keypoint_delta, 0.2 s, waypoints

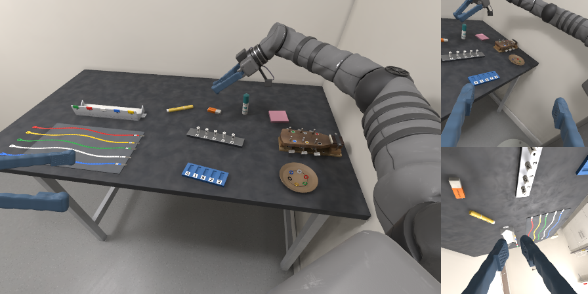R -11 388 693, -76 64 4, -12 -8 -99, 20. L -282 309 232, 85 40 34, 45 -22 -87, 124. Camera 579, 0 71 71, 100 0 0

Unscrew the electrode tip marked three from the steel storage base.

R445516436606567511612579511 L500500500500500500499500500
